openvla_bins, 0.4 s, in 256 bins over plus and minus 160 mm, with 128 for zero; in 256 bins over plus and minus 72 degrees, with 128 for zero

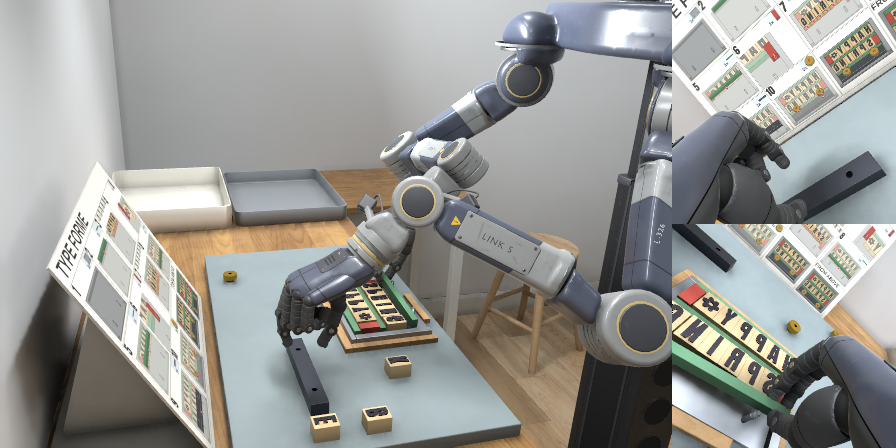R 84 86 1078, -15 92 37, -96 -4 -29, 5, tips 15 36 124, 24 55 125, 6 56 125, -10 42 56, -22 42 51. L -41 154 824, -16 94 30, 95 7 31, 20, tips 15 -22 124, 15 -71 126, 6 -44 74, -10 -40 66, -21 -39 60. Base. Camera 518, 3 -94 -35

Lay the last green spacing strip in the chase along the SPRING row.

128 131 128 128 128 128 0 128 128 128 128 128 128 128 128 128 128 128 128 128 128 128 128 128 128 128 128 128 54 128 128 128 128 128 128 128 128 128 128 128 128 128 128 128 128 128 128
